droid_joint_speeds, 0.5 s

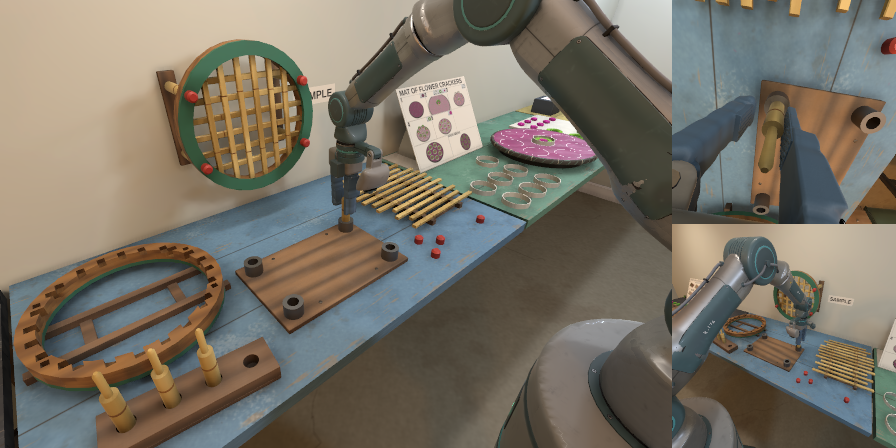R joints -2 48 79 0 53 -89, 681 23 79, -1 0 -100, -100 -2 1, 35. Torso joints 160. Base. Camera 60 455 516, 71 -45 -54, -53 -85 0

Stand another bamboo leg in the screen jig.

[0.00, -0.10, 0.00, 0.00, 0.10, 0.00, 0.61, 0.000, 0.000, 0.000, 0.000]
